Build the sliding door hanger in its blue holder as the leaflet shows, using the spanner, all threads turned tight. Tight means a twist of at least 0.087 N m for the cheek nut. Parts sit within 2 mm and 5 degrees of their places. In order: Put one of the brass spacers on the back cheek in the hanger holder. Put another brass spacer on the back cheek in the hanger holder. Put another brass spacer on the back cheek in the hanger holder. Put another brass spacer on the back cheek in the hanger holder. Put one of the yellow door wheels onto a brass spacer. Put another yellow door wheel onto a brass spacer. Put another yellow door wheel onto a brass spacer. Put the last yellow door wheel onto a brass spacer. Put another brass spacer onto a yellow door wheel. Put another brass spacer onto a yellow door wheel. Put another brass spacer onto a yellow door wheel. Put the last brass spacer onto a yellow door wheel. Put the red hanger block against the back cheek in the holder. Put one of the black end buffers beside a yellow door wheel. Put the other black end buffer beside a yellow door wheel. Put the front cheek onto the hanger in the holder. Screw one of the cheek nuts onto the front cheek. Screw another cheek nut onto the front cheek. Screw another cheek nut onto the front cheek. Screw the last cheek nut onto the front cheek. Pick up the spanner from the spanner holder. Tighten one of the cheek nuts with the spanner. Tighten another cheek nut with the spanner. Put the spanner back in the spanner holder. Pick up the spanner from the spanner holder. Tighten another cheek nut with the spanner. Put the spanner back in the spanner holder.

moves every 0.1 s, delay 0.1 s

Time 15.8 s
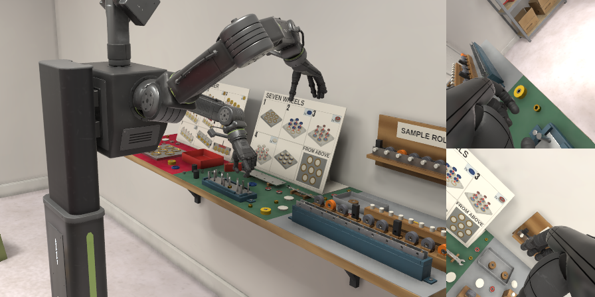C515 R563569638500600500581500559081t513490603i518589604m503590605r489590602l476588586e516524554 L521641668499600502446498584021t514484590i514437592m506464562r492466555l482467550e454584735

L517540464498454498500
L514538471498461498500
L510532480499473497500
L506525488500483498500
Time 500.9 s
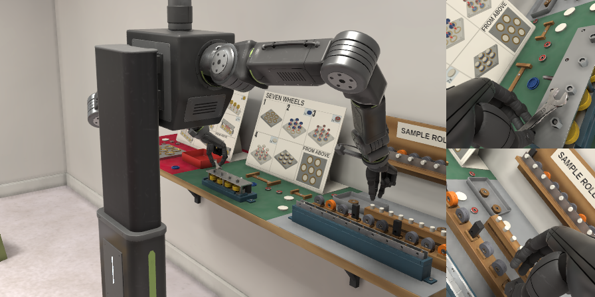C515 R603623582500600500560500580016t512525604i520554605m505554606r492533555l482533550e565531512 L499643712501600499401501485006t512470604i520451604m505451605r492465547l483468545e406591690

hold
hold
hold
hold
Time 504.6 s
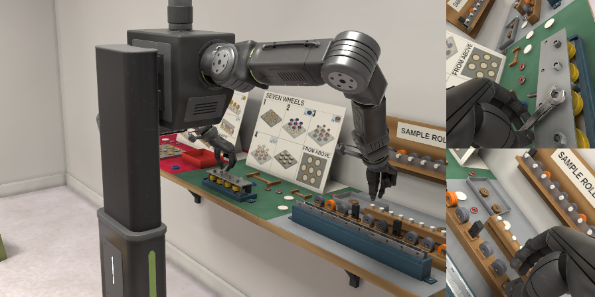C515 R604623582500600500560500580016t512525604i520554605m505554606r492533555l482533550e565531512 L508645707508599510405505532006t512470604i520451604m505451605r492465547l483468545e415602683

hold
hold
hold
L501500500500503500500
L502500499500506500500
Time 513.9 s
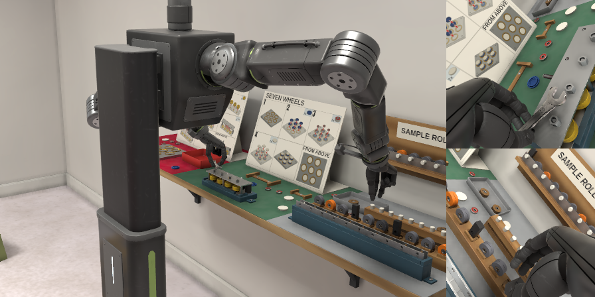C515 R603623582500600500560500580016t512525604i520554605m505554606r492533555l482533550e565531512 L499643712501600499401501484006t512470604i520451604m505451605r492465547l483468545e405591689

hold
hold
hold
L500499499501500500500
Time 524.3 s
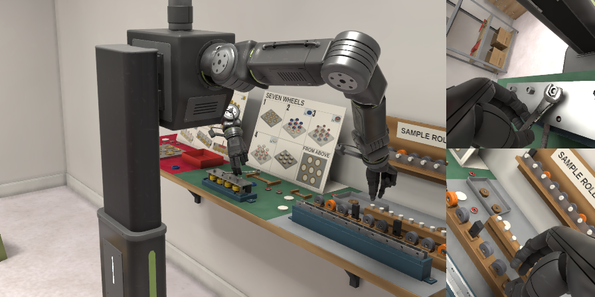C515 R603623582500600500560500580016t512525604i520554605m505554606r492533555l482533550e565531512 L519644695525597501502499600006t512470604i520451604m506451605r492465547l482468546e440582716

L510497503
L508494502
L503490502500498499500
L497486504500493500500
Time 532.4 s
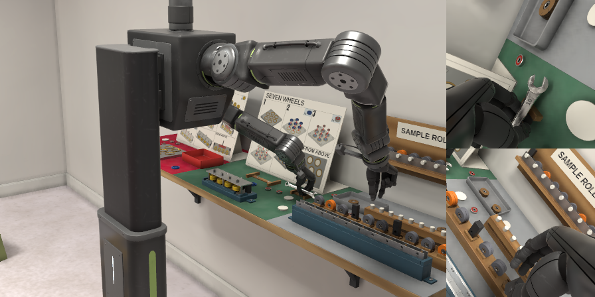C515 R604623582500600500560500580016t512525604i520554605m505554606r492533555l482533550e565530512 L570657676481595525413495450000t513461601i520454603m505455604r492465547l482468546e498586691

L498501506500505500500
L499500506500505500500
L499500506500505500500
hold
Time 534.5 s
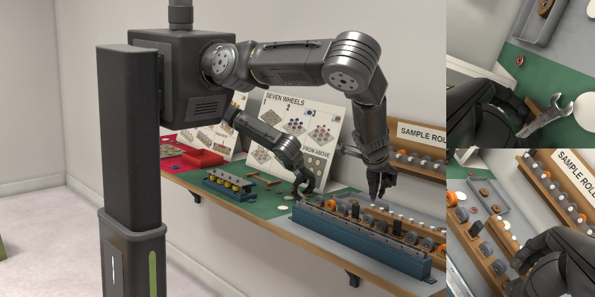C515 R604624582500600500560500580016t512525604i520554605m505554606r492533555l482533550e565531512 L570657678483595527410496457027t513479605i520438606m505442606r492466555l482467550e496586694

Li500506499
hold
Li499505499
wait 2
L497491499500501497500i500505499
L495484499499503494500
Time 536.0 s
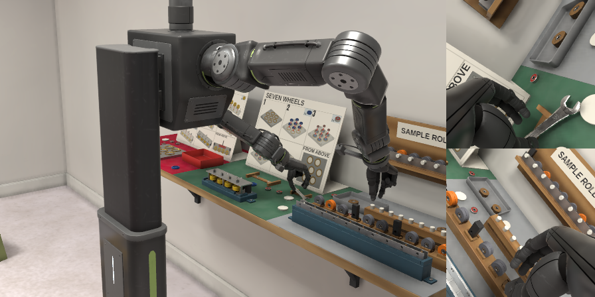C515 R604623582500600500560500580016t512525604i520554605m505554606r492533555l482533550e565530512 L568651677516597520407521470024t513479605i520443606m505442606r492466555l482467550e483586705

L497507500496508487500
L499509500
hold
hold
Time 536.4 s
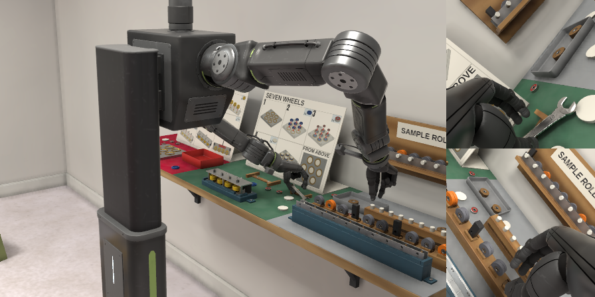C515 R604623582500600500560500580016t512525604i520554605m505554606r492533555l482533550e565530512 L568653677532594513409534478024t513479605i520442605m505442606r492466555l482467550e476589706

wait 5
L499499501
hold
hold
L501503502499501502500
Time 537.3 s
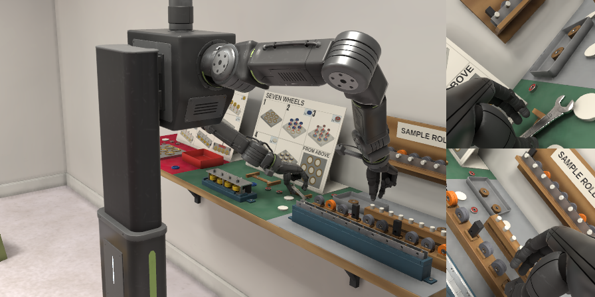C515 R604624582500600500560500580016t512525604i520554605m505554606r492533555l482533550e565530512 L568654677533594512409535478024t513479605i520442605m505442606r492466555l482467550e475589706

L502506503498501503500
L503508503
L502507502499500502500
Le506498498
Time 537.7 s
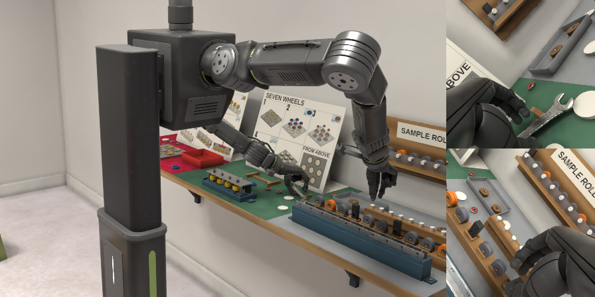C515 R604623582500600500560500580016t512525604i520554605m505554606r492533555l482533550e565530512 L569655678531594511408533478024t513479605i520442605m505442606r492466555l482467550e476589706

hold
hold
hold
hold
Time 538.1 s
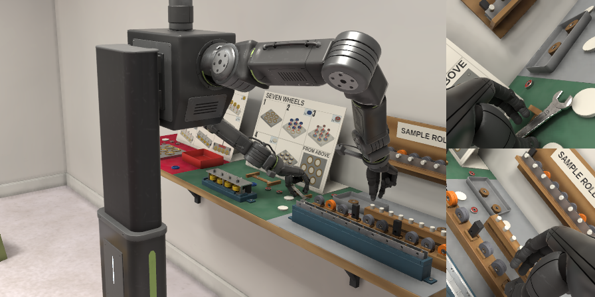C515 R604623582500600500560500580016t512525604i520554605m505554606r492533555l482533550e565531512 L569656678530595511408532478024t513479605i520442605m505442606r492466555l482467550e478588706

Lt500497500i500503500m500503500
Lt500494500i500506500m500506500
hold
Lt500495500i500506500m500506500
Lt500499499i500502499m500502499
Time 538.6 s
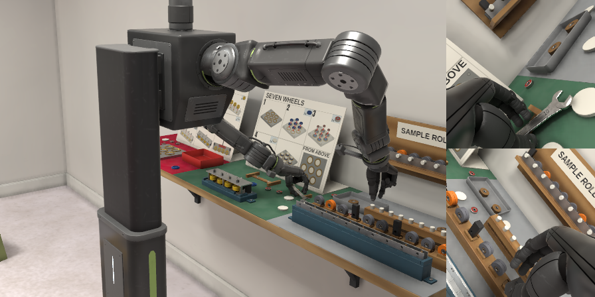C515 R604624582500600500560500580016t512525604i520554605m505554606r492533555l482533550e565531512 L569657678530595511408532478015t513475605i520447606m505447606r492466555l482467550e478588706

Lt501488496i499507498m500506497r500500499
Lt503475489i498512495m499512494r500500497l501500498
Lt505465481i497518492m499518491
Lt506463477i496520490m499519489
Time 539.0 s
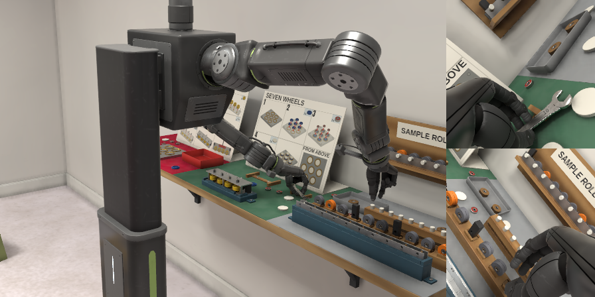C515 R604624582500600500560500580016t512525604i520554605m505554606r492533555l482533550e565531512 L569657678530595511408532478006t513470603i520451605m505451604r492466554l482467549e478588706

Lt505465478r500500498l501500498
Lt502468481m500514492r500500498
Lt498473485i499517493m501511494r500500498l500500498
L499500500t496478489i498513495m500508496r500500498l500500498
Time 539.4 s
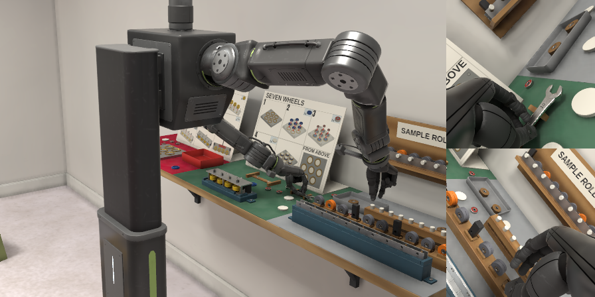C515 R604623582500600500560500580016t512525604i520554605m505554606r492533555l482533550e565531512 L569656678530595511408532478004t517468603i519450605m505454604r492466551l483467547e478588706

Lt495485494i498508497m497504498r500500498
Lt496493498i498504499m497504498r500500498l500500498
Lt497501501i500502500m499502499r500499498l500499499
Lt498501500i500501499m500501499
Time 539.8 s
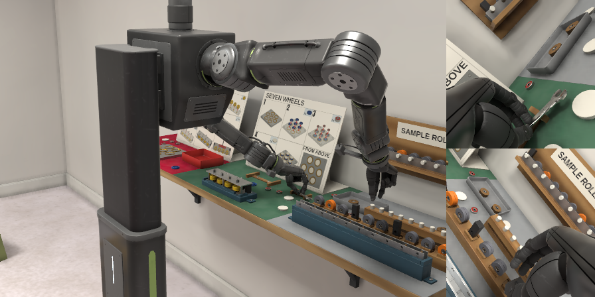C515 R603623581500600500560500580016t512525604i520554605m505554606r492533555l482533550e565531512 L569656677530595511408532478001t513466603i520452605m505452605r492466549l482467545e478588706

Ll501501502
Lt499497499i500501500
hold
hold
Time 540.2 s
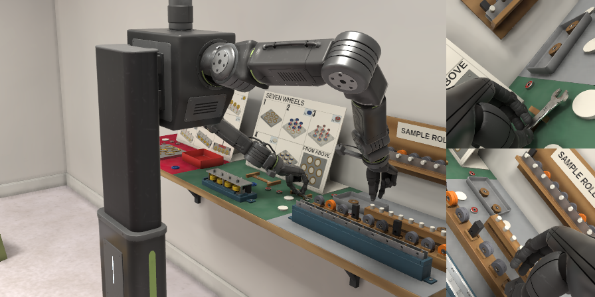C515 R604623582500600500560500580016t512525604i520554605m505554606r492533555l482533550e565531512 L569656678530595511408532478004t512468603i520452604m505452604r492465548l483468545e478588706

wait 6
Lt500498500m500501500
Lt499500500i500501500m500501500
Lt500501500i500499500m500499500
Lt500502500i500498500m500498500
Lt500502500i500497500m500497500
Lt500503500i500496500m500496500
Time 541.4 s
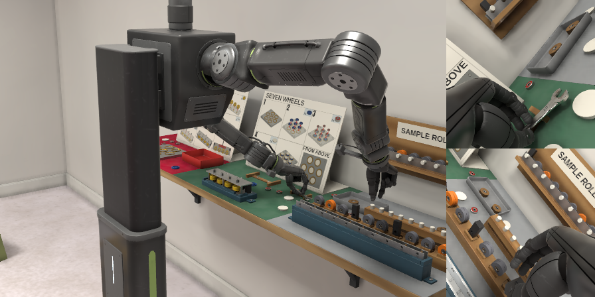C515 R604623582500600500560500580016t512525604i520554605m505554606r492533555l482533550e565531512 L569656678530595511408532478006t512470604i520452604m506451604r492465548l483468546e478588706

Lt500507500i500490500m500493500r500500502l500500501
Li500490501m500494501r500501505l500500503
Lt501506501i500492501
Li500498501l500500502
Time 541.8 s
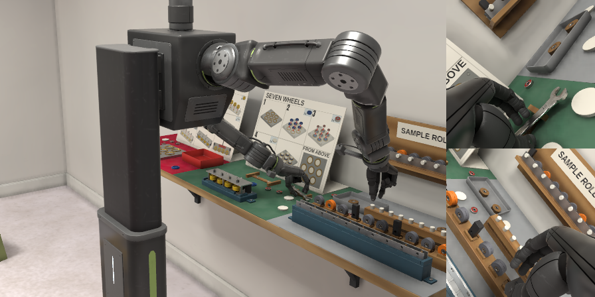C515 R604624582500600500560500580016t512525604i520554605m505554606r492533555l482533550e565531512 L569657678530595511408532478021t512476604i520442605m506444605r492466551l483468548e478588705

Li500501500m500499500r499500502l500500501
L499498500t500501500i500502500l500500501
Lr500500502
L499498500i500501500
L499497500500500501500
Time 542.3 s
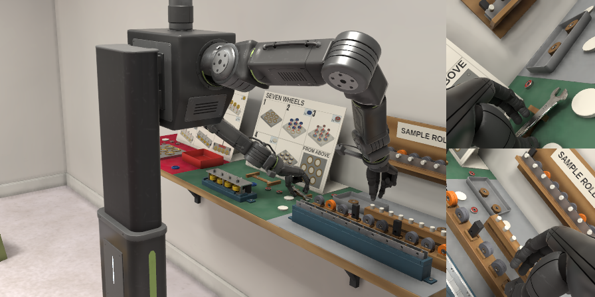C515 R604623582500600500560500580016t512525604i520554605m505554606r492533555l482533550e565531512 L569656678530595511408532478024t512479605i520442605m506442605r492466554l482468549e478588706

L499496500499499502500
L499493500498498505500
L500491501496497508500
L502491501495495512500
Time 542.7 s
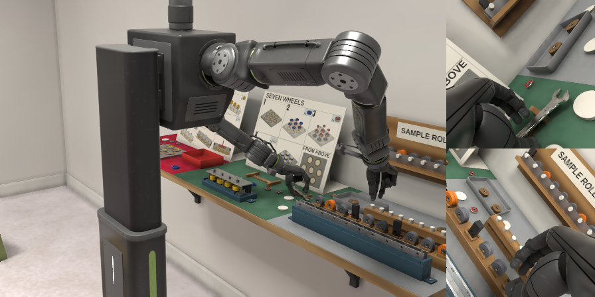C515 R604623582500600500560500580016t512525604i520554605m505554606r492533555l482533550e565531512 L569655678527596510407529477024t512479605i520442605m506442605r492466555l482468550e478588706

L503493502494493515500
L504495502493492517500
L504497502492492518500
L503498501493493515500
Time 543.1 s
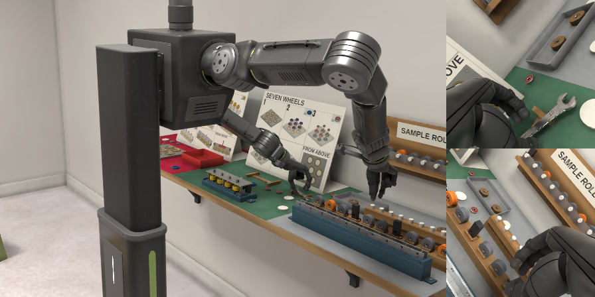C515 R604624582500600500560500580016t512525604i520554605m505554606r492533555l482533550e565531512 L570654678512599505406513469024t512479605i520442605m506442605r492466555l482468550e483584707

L502498501495496510500
hold
hold
hold
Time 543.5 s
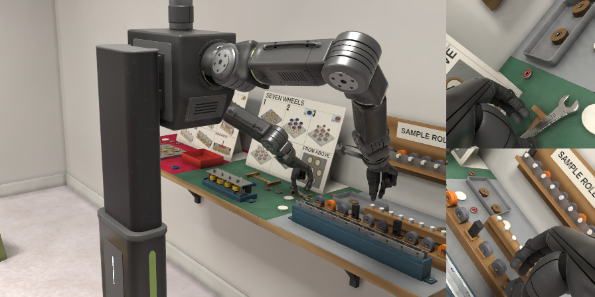C515 R604624582500600500560500580016t512525604i520554605m505554606r492533555l482533550e565531512 L571653678501600500407501464024t512479605i520442605m506442605r492466555l482468550e487581706

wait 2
L499504499500502500500
L499509499500504500500
L499510499
L499508500e504500498
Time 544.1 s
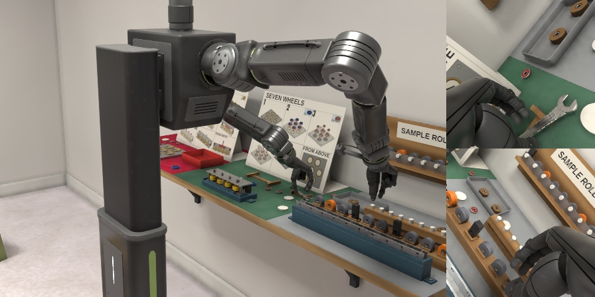C515 R604624582500600500560500580016t512525604i520554605m505554606r492533555l482533550e565531512 L571654678500600500406500466024t512479605i520442605m506442605r492466555l482468550e488581705

L499505500500501500500
hold
hold
hold
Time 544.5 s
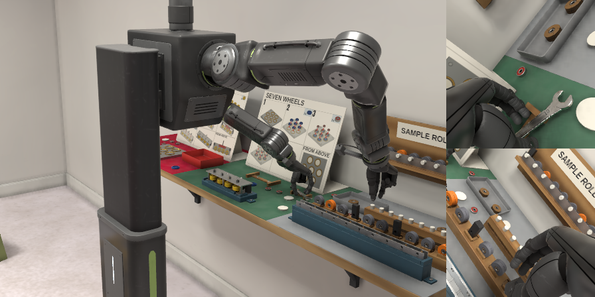C515 R604624582500600500560500580016t512525604i520554605m505554606r492533555l482533550e565530512 L571657678500600500405500467024t512479605i520442605m506442605r492466555l482468550e488581705

hold
L498499500t500495500i500505500m500505500
hold
L498499501t500495500i500506500m500505500
Lt500495500i500505500m500505500
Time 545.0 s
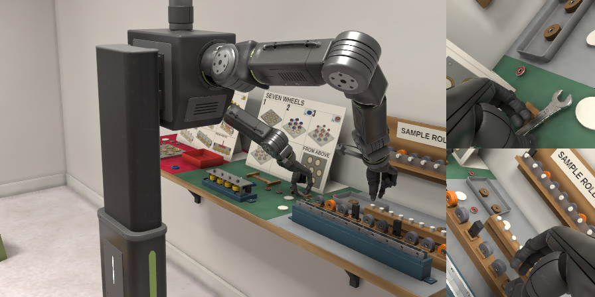C515 R604624582500600500560500580016t512525604i520554605m505554606r492533555l482533550e565530512 L571657678500600500405500468016t513475605i520447606m506447605r492466555l482468550e488581705

Lt500499500i500501500m500501500
Lt501488496i499506498m499506498l500499500
L499499500t500498500i500501500m500502500
Lt501491497i499505498m500505498
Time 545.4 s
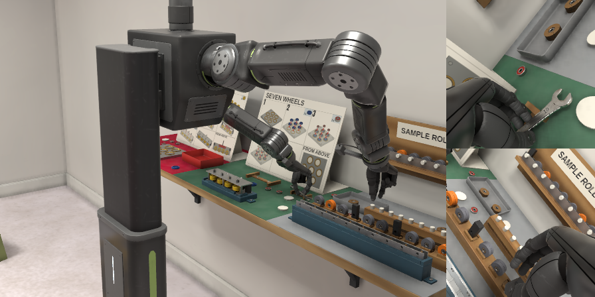C515 R604624582500600500560500580016t512525604i520554605m505554606r492533555l482533550e565530512 L570657678500600500405500468007t513470604i520450605m505450605r492466555l482467549e488581705

Lt502480492i498511496m500510495r500500498l500500498
Lt503472486i497515494m499513493
Lt503475488i498513495m499512494r500500497l501500498
Lt503477490l501499498
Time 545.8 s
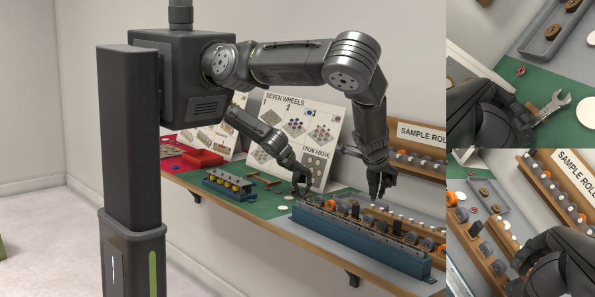C515 R604624582500600500560500580016t512525604i520554605m505554606r492533555l482533550e565530512 L571657678500600500405500467005t513469604i518451605m506451605r492466553l482467548e488581705

Lt502480491i499512495m498510495r500500498
Lt502482493i499509496m498509496r500500498l500500498
Lt502486495i499507497m499507497r500500498l500500498
Lt501488496i499506498m500506498r500500498
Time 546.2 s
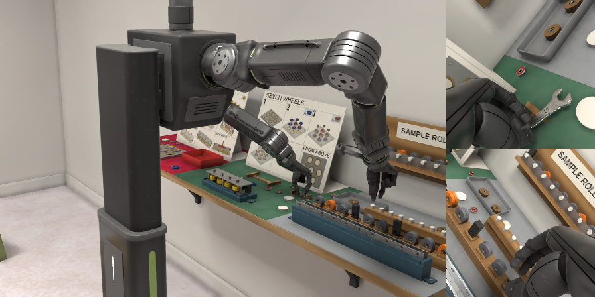C515 R604624582500600500560500580016t512525604i520554605m505554606r492533555l482533550e565530512 L571657678500600500405500468005t513469604i519452605m505451605r492466551l482466546e488581705

Lt501490497m500505498r500500498l500500498
Li499505499l500499498
Lt501491497r499499499
Li500504498m499504498
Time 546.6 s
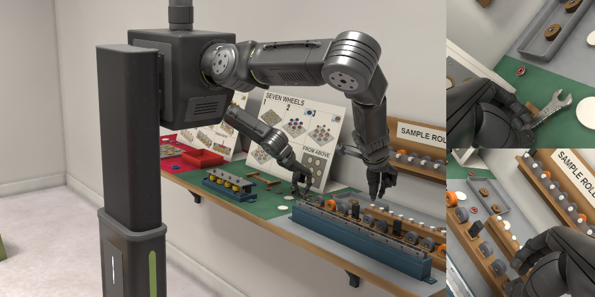C515 R604624582500600500560500580016t512525604i520554605m505554606r492533555l482533550e565530512 L571657678500600500405500468006t513470604i519451605m506451605r492466548l482466543e488581705

Lt501493498i500504499r500499499
Ll501503503
hold
Li499504498m500503498l501502502
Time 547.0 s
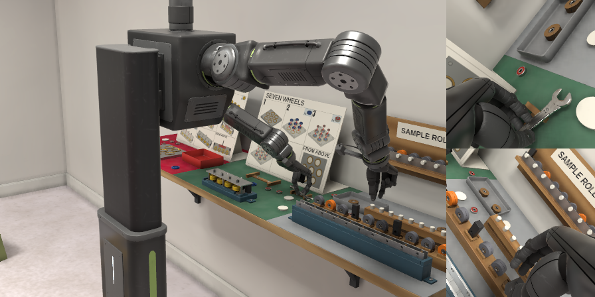C515 R604624582500600500560500580016t512525604i520554605m505554606r492533555l482533550e565530512 L571657678500600500405500467007t513471604i520451606m505451605r492465548l483467544e488581705

hold
Lm500503499
hold
hold
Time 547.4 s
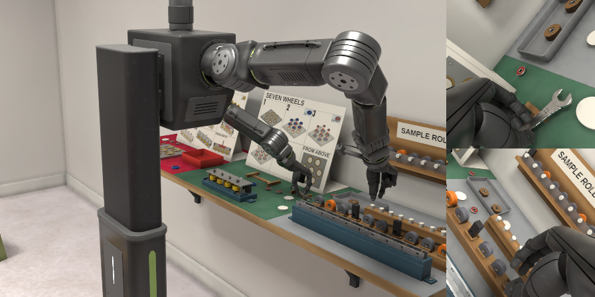C515 R604624582500600500560500580016t512525604i520554605m505554606r492533555l482533550e565530512 L571657678500600500405500467007t513471604i519451605m505451605r492465548l483468545e488581705

hold
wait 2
L494496503500501500500
L488493506
L480489510500502500500
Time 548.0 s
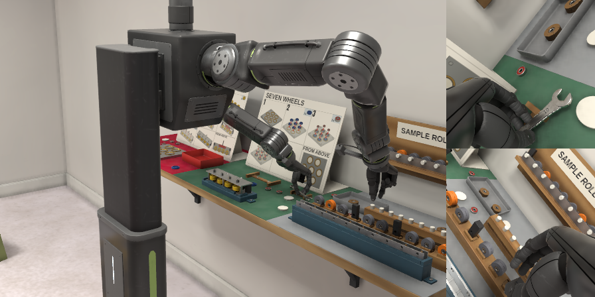C515 R604624582500600500560500580016t512525604i520554605m505554606r492533555l482533550e565530512 L570656678500600500405500468007t513471604i519451605m505451605r492465548l483468545e488581705

L474485513
L468481517500503500500
L462478521500503500500
L455474525500504500500e458476530
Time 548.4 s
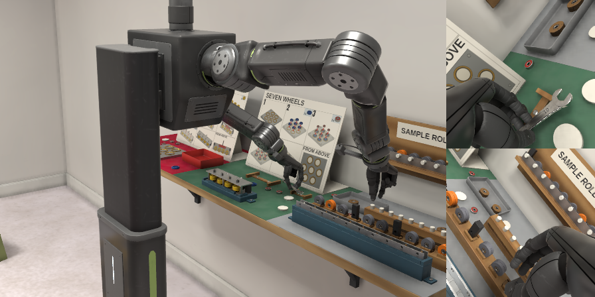C515 R604624582500600500560500580016t512525604i520554605m505554606r492533555l482533550e565530512 L563652682500600500405500470007t513471604i519451605m505451605r492465548l483468545e482578711

L449470527500504500500
L444468530500505500500
L440467531500505501500
L437469533499505501500
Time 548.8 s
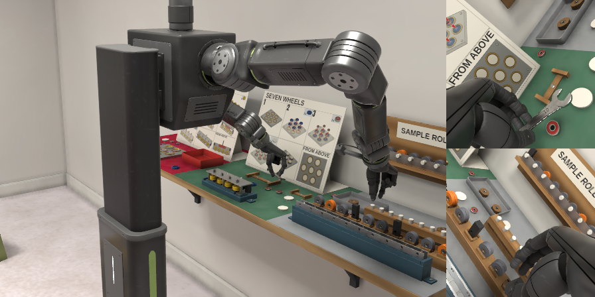C515 R604624582500600500560500580016t512525604i520554605m505554606r492533555l482533550e565530512 L548643691501600501403501474007t513471604i519451605m505451605r492465548l483468545e468571720

L436473533499505501500
L434484535499505500500e431466508
L433494535500505500500e432470501
L432503536500505500500
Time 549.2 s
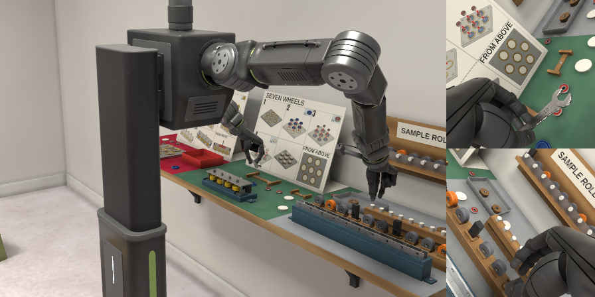C515 R604623582500600500560500580016t512525604i520554605m505554606r492533555l482533550e565530512 L529636702501600501402501479007t513471604i519451605m505451605r492465548l483468545e447561726

L432507536500505501500
L433509535500505501500
L436510534500505501500
L443511530500504500500
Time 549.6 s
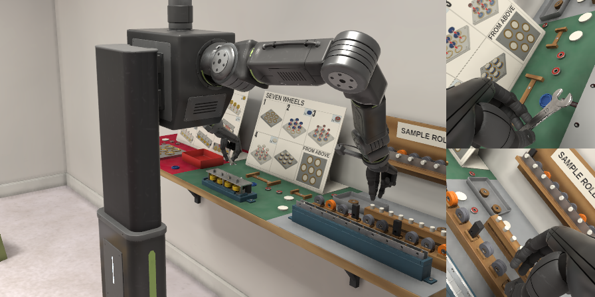C515 R603623582500600500560500580016t512525604i520554605m505554606r492533555l482533550e565531512 L509638713500600501401500485007t513471604i519451605m505451605r492465548l483468545e427554725

L453512525500503500500
L467513517500502500500
L480513510
L490511504
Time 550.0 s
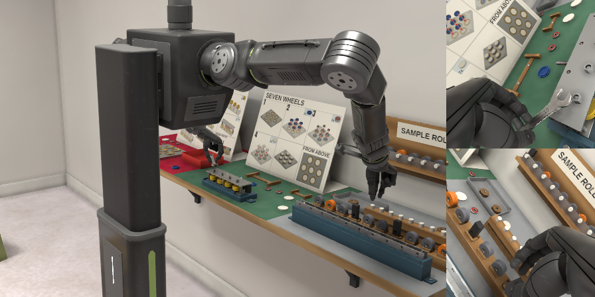C515 R603623582500600500560500580016t512525604i520554605m505554606r492533555l482533550e565531512 L496642721500600501401500488007t513471604i519451605m505451605r492465548l483468545e416549721

hold
hold
hold
hold
